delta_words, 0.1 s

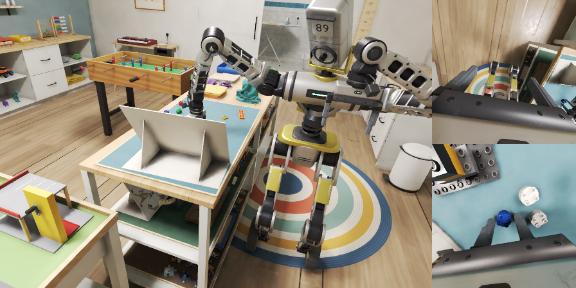R -70 632 1193, 0 100 0, 46 0 89, 43. L 395 321 702, 0 100 0, -94 0 34, 110. Base. Camera 667, 2 50 87, 100 -5 0

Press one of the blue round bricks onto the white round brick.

R down 8 tipaway 0 L right 0 B500500500
